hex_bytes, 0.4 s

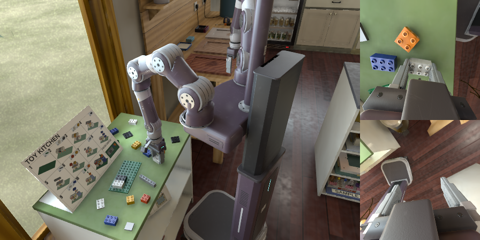R 279 641 1338, 0 100 0, 67 0 74, 94. L -160 927 915, 0 100 0, 74 0 -68, 46. Base. Camera 945, -3 60 80, 100 5 0

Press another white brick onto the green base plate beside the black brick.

8008008008008008000007D87F97BE7F27FC7F29D7800800800
